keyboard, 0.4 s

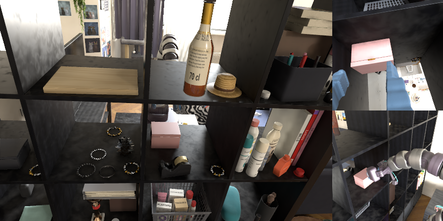R 84 533 939, 10 66 -74, 99 -2 12, 86. Camera 660, 5 51 86, 100 -9 0

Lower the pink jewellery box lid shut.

> a7 r4 w71 i4 q5 j2 z4
